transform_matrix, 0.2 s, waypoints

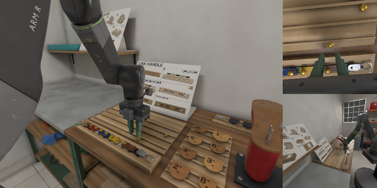R 482 -105 55, 0 1 -100, -45 -89 -1, 25. Base. Camera 42 -203 381, 93 15 -35, 15 -99 -1
matrix: 0.891 -0.454 0.002 0.482 -0.454 -0.891 0.007 -0.105 -0.002 -0.007 -1.000 0.055; gripper: 0.025
base: 0.000 0.000 0.000

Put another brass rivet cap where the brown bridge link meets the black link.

matrix: 0.891 -0.454 0.003 0.494 -0.454 -0.891 0.004 -0.116 0.001 -0.005 -1.000 0.044
